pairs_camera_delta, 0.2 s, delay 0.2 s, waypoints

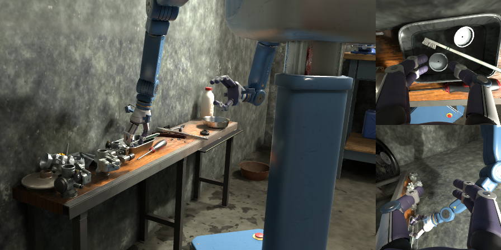R 103 -118 1365, -70 1 -71, -3 -100 2, 58, tips 0 -38 145, 12 37 147, -12 37 147. L -208 70 1499, -24 92 30, 58 -11 81, 42, tips 0 30 145, 12 -29 147, -12 -29 147. Camera 460, 5 -97 -23

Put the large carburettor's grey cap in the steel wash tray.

R: position x=-1 y=+0 z=+0 grip=+1 thumb thumb_x=+0 thumb_y=+0 thumb_z=+0 index index_x=+0 index_y=+0 index_z=+0 middle middle_x=+0 middle_y=+0 middle_z=+0 | L: position x=+3 y=-58 z=-13 rotation rx=-0.3 ry=+0.5 rz=+0.3 thumb thumb_x=+0 thumb_y=+0 thumb_z=+0 index index_x=+0 index_y=+0 index_z=+0 middle middle_x=+0 middle_y=+0 middle_z=+0
